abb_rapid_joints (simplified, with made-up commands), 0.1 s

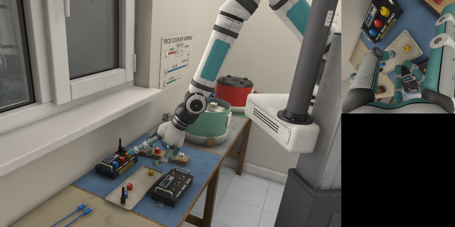R joints -78 40 124 0 -13 -146, 167 523 87, 10 48 -87, -69 -60 -41, 29, tips 0 -23 147, 110 -36 132, 13 18 147, -13 18 147, -112 -37 130. Torso joints 730. Base. Camera -634 648 579, 91 -19 -37, -18 -98 7
MoveAbsJ [-78.4,39.8,123.5,-0.5,-12.8,-145.8], v10, fine, tool0;
g_MoveTo 28.9;
Set_thumb [0.0,-22.6,146.5];
Set_index [109.7,-35.8,132.1];
Set_middle [13.0,18.2,146.6];
Set_ring [-13.2,18.0,146.6];
Set_little [-112.0,-36.5,129.9];
Set_torso [730.3];
Set_base [0.0,0.0,0.0];

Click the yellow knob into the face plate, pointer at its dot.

MoveAbsJ [-77.9,40.9,114.7,-0.1,7.5,-145.8], v400, fine, tool0;
g_MoveTo 29.0;
Set_thumb [0.0,-22.9,146.9];
Set_index [113.9,-36.9,127.9];
Set_middle [13.0,18.6,146.8];
Set_ring [-13.5,18.7,146.9];
Set_little [-112.4,-36.4,129.5];
Set_base [0.0,-0.1,0.0];
